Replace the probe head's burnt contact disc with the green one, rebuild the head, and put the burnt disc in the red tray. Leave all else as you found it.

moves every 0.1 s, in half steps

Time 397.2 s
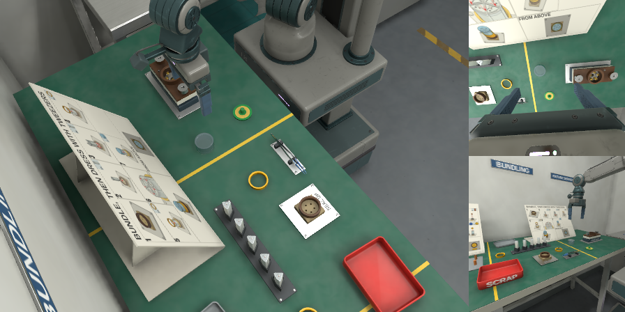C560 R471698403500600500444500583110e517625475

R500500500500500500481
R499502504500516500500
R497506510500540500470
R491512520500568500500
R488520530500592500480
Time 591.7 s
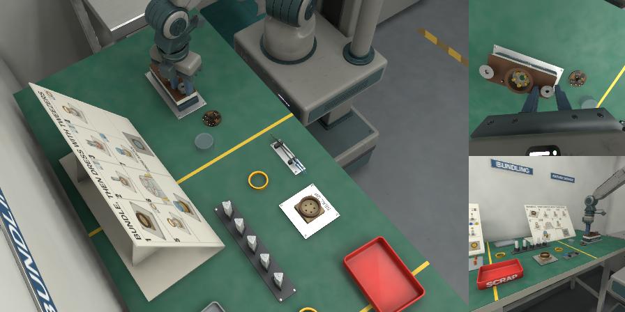C560 R460726428500600500588500452031e517625479

R502500501500404500500
R500500500500386500500
R499500502500384500500
R500500500500382500500
R500500500500382500500
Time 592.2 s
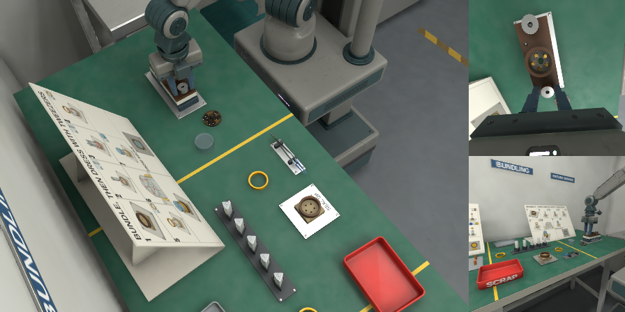C560 R460726428500600499584500554031e517625480

R500500500500384500500
R500500500502384501500
R500500500502382501500
R500500500500382500500
R499500502500384500500
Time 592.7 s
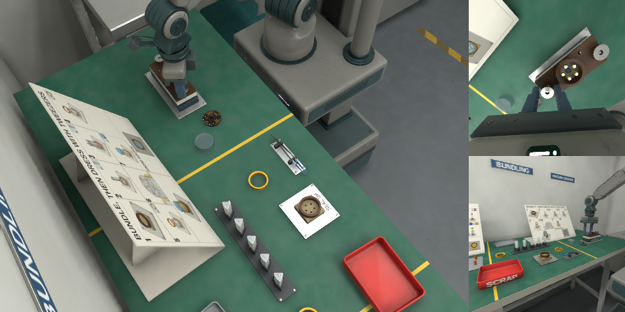C560 R460726428500600500491500600031e516625480

R500500500500384500500
R500500500500382500500
R500500500500382500500
R500500500500382500500
R500500500502384501500
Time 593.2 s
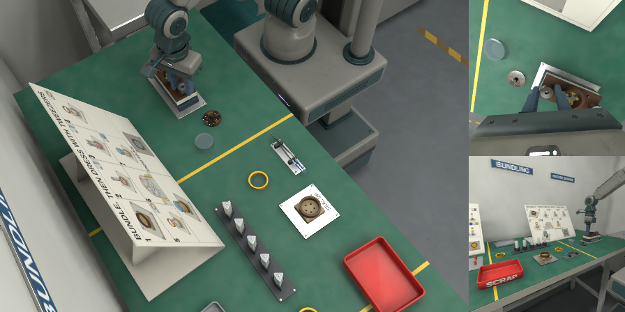C560 R460726428500600499407500537031e516625480

R500500500502384501500
R500500500500382500500
R500500500500382500500
R499500502500384500500
R502498501500384500500
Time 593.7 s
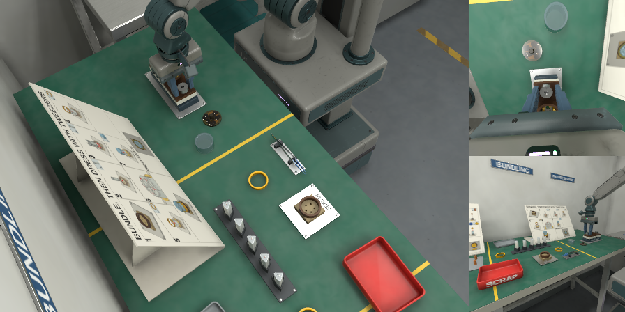C560 R460726428500600500425500434031e515625481

R500500500500382500500
R500500500500382500500
R500500500500384500500
R500500500500384500500
R500500500500390500500
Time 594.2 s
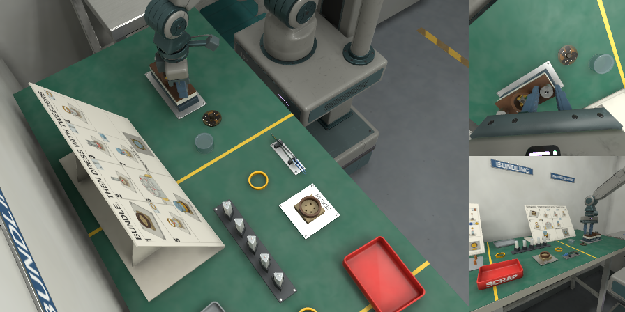C560 R460726428500600500523500403031e515625481

R500500500500428500500
R500500500500470500489
hold
R500500500498512499500
R500500500498556499500
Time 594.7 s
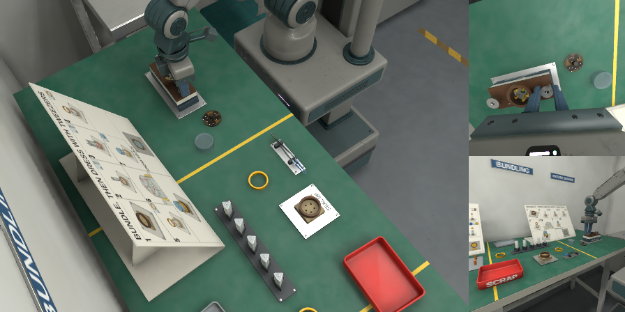C560 R460726428500600500537500407025e515625481

R500500500500596500494
R500500500500614500500
R500500500500618500500
R501500498500618500500
R501500498500618500500
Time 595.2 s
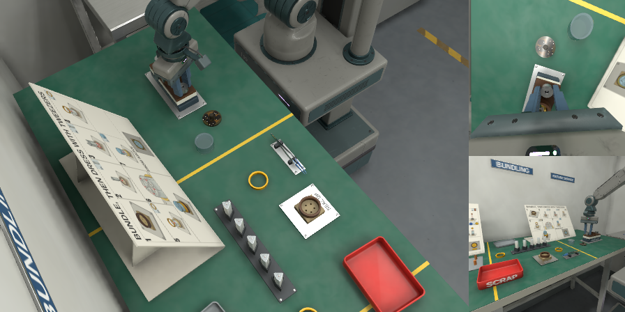C560 R460726428500600500437500423024e515625481

R501500498500618500500
R499500497500618500500
R499500497500618500500
R499500497500618500500
R499500497500618500500
